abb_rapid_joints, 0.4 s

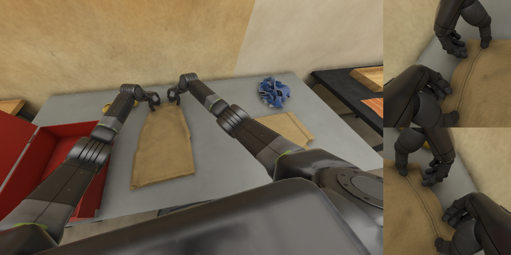R joints 59 4 -39 40 46 -55 -20, 664 -63 19, 0 0 -100, 80 60 0, 31, tips 16 24 124, 21 70 126, 4 70 125, -13 71 122, -27 73 109. L joints 56 6 -42 48 42 -56 -10, 654 58 20, 0 0 -100, -84 55 0, 31, tips 15 -24 124, 21 -70 126, 4 -70 125, -13 -71 121, -28 -73 110. Torso joints 316. Base. Head -14 54. Camera 75 -18 595, 54 -14 -83, -25 -97 1
T_ROB_R: MoveAbsJ [58.7,3.9,-38.5,40.4,45.5,-54.7,-20.3], vmax, fine, tool0;
T_ROB_R: g_MoveTo 30.7;
T_ROB_R: Set_thumb [15.9,24.1,124.3];
T_ROB_R: Set_index [20.9,69.8,125.6];
T_ROB_R: Set_middle [4.3,70.0,125.4];
T_ROB_R: Set_ring [-12.7,70.6,121.9];
T_ROB_R: Set_little [-27.3,72.6,109.0];
T_ROB_L: MoveAbsJ [56.2,6.1,-41.8,48.1,41.9,-55.5,-9.8], vmax, fine, tool0;
T_ROB_L: g_MoveTo 31.0;
T_ROB_L: Set_thumb [15.2,-23.6,124.5];
T_ROB_L: Set_index [21.0,-69.5,125.6];
T_ROB_L: Set_middle [4.2,-69.8,125.4];
T_ROB_L: Set_ring [-12.7,-70.9,121.3];
T_ROB_L: Set_little [-27.5,-72.5,109.6];
Set_torso [316.0];
Set_base [0.0,0.0,0.0];
Set_head [-14.3,54.4];

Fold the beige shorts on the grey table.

T_ROB_R: MoveAbsJ [58.6,3.8,-38.5,39.9,45.6,-54.4,-20.6], vmax, fine, tool0;
T_ROB_R: g_MoveTo 22.1;
T_ROB_R: Set_thumb [14.7,28.2,124.3];
T_ROB_R: Set_index [20.9,63.8,125.7];
T_ROB_R: Set_middle [4.3,65.0,125.4];
T_ROB_R: Set_ring [-12.7,64.6,121.9];
T_ROB_R: Set_little [-27.3,67.6,109.0];
T_ROB_L: MoveAbsJ [56.2,5.9,-41.8,47.3,42.0,-55.2,-10.1], vmax, fine, tool0;
T_ROB_L: g_MoveTo 22.0;
T_ROB_L: Set_thumb [15.2,-28.4,124.5];
T_ROB_L: Set_index [21.0,-64.2,125.5];
T_ROB_L: Set_middle [4.2,-64.8,125.4];
T_ROB_L: Set_ring [-12.7,-65.9,121.3];
T_ROB_L: Set_little [-27.5,-68.5,109.6];
Set_base [0.1,0.0,0.0];
